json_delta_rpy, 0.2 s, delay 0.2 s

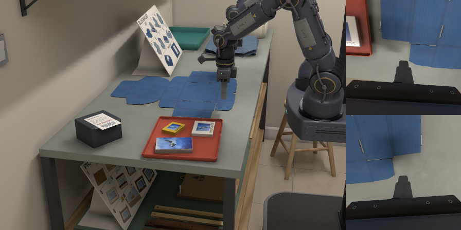R 424 -278 903, -1 0 -100, 0 -100 0, 0. L 421 155 901, 0 0 -100, 0 -100 0, 0. Base. Camera 284 1783 1540, 19 -90 -40, -98 -19 -2

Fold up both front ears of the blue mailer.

{"right": {"position": {"x": -0.6, "y": 0.0, "z": 0.3}}, "left": {"position": {"x": -0.6, "y": 0.0, "z": 0.3}}}
